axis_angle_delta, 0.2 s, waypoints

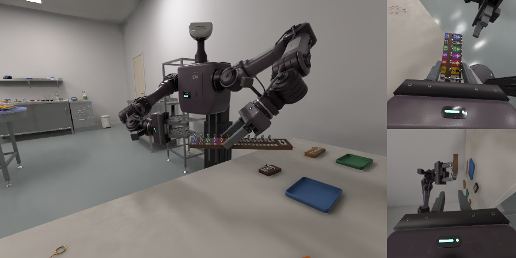R 454 289 156, -35 94 0, -5 -2 -100, 32. L 431 442 147, 38 -62 -69, -76 -63 14, 49. Camera 849 722 295, -69 -69 -23, -70 71 -2

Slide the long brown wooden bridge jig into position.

right position: -0.5 2.7 -0.3; rotation: 0.24 -0.59 -0.77 0.2; gripper: 3.3
left position: -4.3 0.0 1.7; rotation: 0.15 -0.18 -0.97 16.0; gripper: 4.0
